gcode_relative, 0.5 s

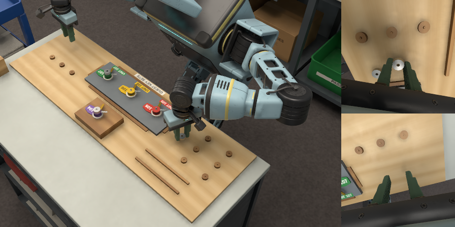R 410 -351 103, 0 0 -100, -7 -100 0, 33. L 423 267 40, 0 0 -100, 93 -37 0, 24. Base. Camera 1026 804 1097, -46 -45 -76, -70 72 0

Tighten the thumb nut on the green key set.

T1 G91 G1 X-0.2 Y48.2 Z-1.5 A0.2 B0.1 C45.1 S33.1
T2 G91 G1 X-12.5 Y-100.1 Z38.0 A0.1 B-0.1 C6.8 S18.1
